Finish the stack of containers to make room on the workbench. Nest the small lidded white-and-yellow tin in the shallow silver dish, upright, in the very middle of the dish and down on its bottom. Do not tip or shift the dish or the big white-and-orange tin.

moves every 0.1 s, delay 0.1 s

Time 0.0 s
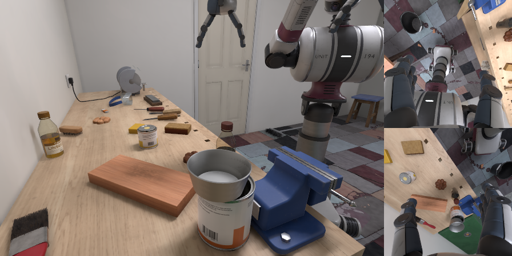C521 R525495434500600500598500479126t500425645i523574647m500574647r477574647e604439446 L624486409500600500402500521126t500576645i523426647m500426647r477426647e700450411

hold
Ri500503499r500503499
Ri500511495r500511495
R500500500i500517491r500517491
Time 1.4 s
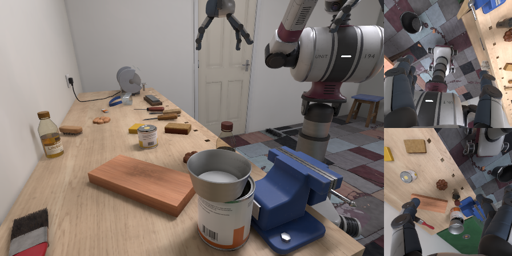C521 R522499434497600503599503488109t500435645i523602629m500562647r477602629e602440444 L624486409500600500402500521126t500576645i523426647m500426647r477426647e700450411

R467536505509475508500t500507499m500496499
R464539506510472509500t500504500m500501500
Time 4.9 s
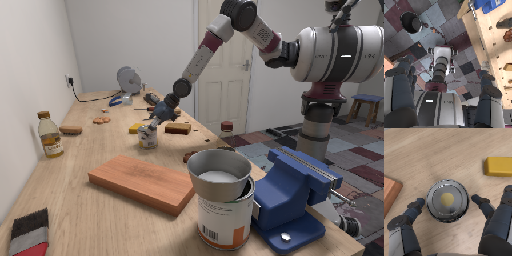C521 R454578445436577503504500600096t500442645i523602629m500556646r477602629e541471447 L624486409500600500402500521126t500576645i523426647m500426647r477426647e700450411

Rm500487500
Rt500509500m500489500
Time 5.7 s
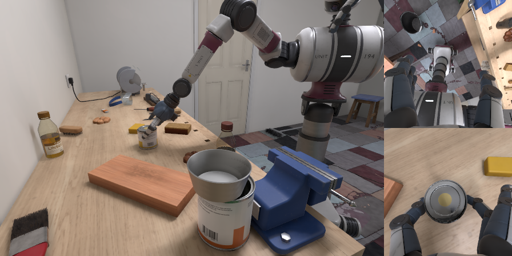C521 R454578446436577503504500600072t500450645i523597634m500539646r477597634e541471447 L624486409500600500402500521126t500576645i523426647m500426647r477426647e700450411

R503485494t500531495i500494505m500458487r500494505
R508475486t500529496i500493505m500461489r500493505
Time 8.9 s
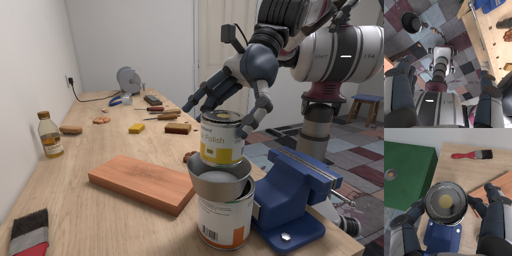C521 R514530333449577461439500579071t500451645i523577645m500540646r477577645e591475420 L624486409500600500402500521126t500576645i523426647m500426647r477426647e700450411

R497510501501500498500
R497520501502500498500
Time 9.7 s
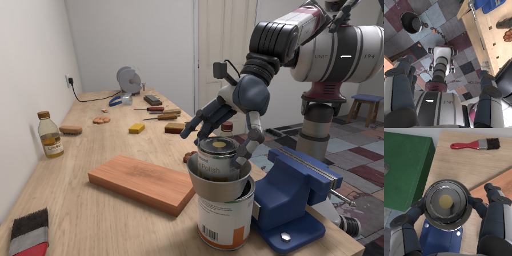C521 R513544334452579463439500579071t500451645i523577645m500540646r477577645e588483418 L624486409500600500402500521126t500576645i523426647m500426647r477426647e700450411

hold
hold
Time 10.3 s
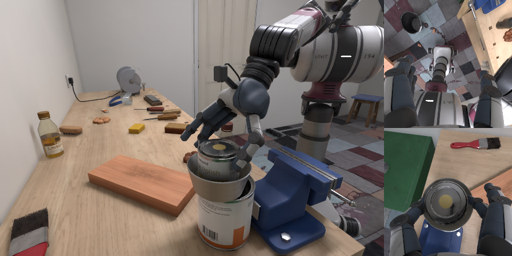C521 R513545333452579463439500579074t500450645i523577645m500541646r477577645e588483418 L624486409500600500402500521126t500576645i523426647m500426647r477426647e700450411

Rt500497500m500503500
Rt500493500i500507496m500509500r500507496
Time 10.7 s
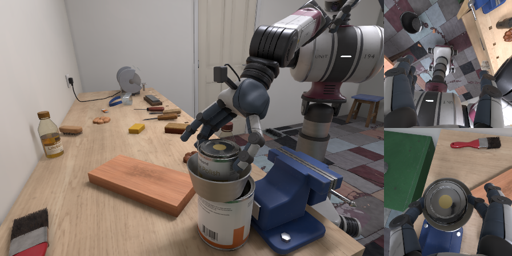C521 R513545333452579463439500579084t500445645i523581644m500547647r477581644e588483418 L624486409500600500402500521126t500576645i523426647m500426647r477426647e700450411

R500496500t500498500i500516490m500504500r500516490
R500489500t500502500i500512492r500512492
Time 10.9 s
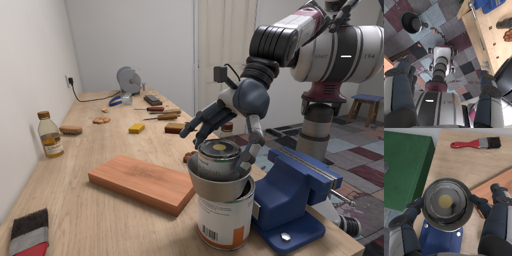C521 R513545333452579462439500579094t500441645i523592637m500553647r477592637e588483418 L624486409500600500402500521126t500576645i523426647m500426647r477426647e700450411

R503478502t500504500i500507495r500507495
R507467505i500503497
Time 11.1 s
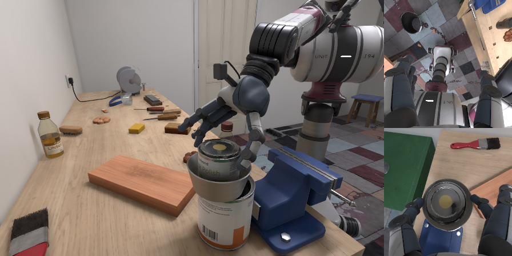C521 R513542333452579462439501579094t500442645i523600631m500553647r477600631e588480418 L624486409500600500402500521126t500576645i523426647m500426647r477426647e700450411

R510462508
R511467510r500501499
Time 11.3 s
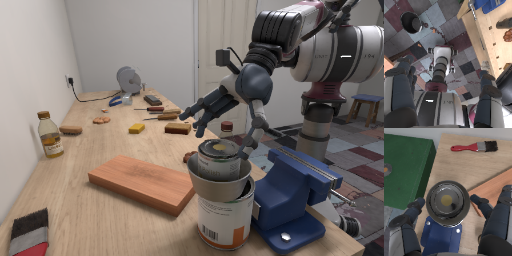C521 R515534335452579462439501579092t500444645i523601630m500553647r477601630e591475420 L624486409500600500402500521126t500576645i523426647m500426647r477426647e700450411

R510476508i500501499r500501499
R507486505
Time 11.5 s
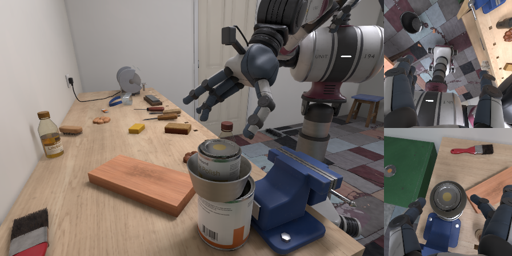C521 R517528337452579462439501579091t500445645i523602630m500553647r477602630e594471421 L624486409500600500402500521126t500576645i523426647m500426647r477426647e700450411

R504494503
R501498501
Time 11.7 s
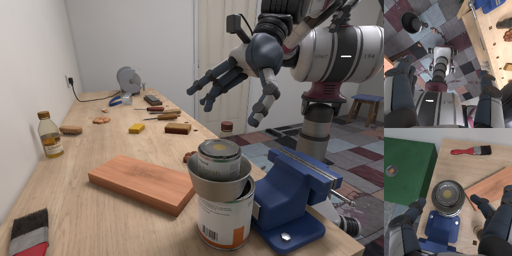C521 R518525338452579462439501579091t500445645i523602629m500553647r477602629e595469422 L624486409500600500402500521126t500576645i523426647m500426647r477426647e700450411

hold
hold
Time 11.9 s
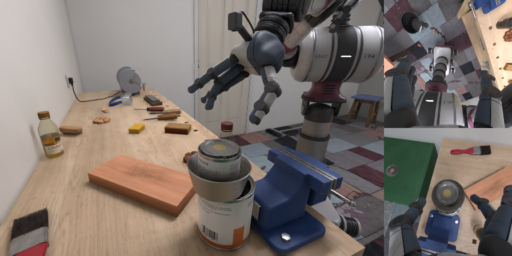C521 R519525338452579462439501579091t500445645i523602629m500553647r477603629e595469422 L624486409500600500402500521126t500576645i523426647m500426647r477426647e700450411

hold
hold
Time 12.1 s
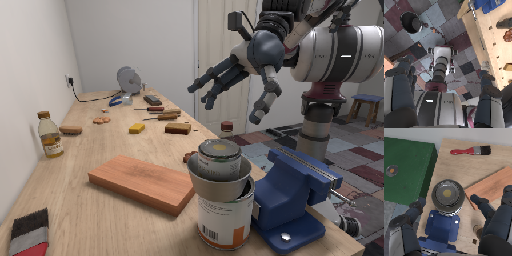C521 R518525338452579462439501579091t500445645i523602629m500553647r477603629e595469422 L624486409500600500402500521126t500576645i523426647m500426647r477426647e700450411

hold
hold
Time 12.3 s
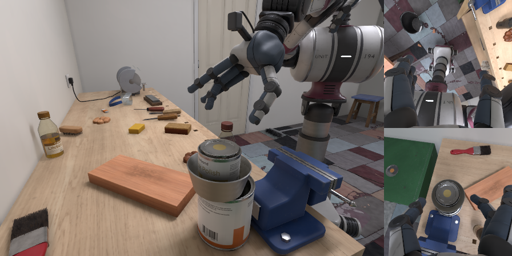C521 R518525338452579462439500579091t500445645i523602629m500553647r477603629e595469422 L624486409500600500402500521126t500576645i523426647m500426647r477426647e700450411

hold
hold
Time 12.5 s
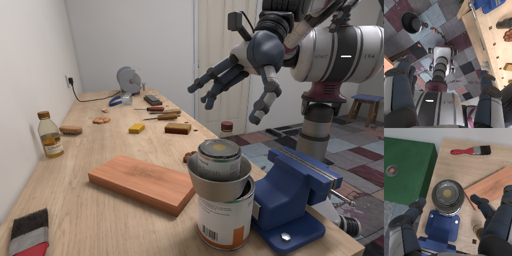C521 R518525338452579462439500579091t500445645i523602629m500553647r477603629e595469422 L624486409500600500402500521126t500576645i523426647m500426647r477426647e700450411

hold
hold
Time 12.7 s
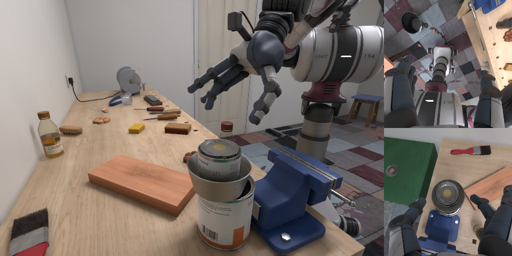C521 R518525338452579462439500579091t500445645i523602629m500553647r477603629e595469422 L624486409500600500402500521126t500576645i523426647m500426647r477426647e700450411

done
